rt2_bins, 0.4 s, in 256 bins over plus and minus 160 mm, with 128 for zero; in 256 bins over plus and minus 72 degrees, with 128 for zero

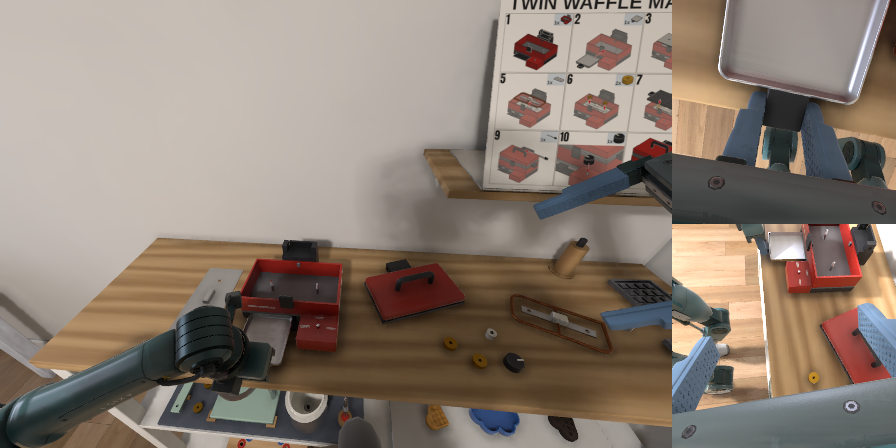R 312 -213 357, 15 74 -66, 96 4 26, 110. L 328 180 22, 25 0 -97, -2 -100 0, 29. Base. Head 4 36. Camera 117 6 521, 81 6 -58, 7 -100 0

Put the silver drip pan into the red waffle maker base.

0 128 128 128 128 128 128 0 136 128 128 128 128 128 252 128 128 128 128 128
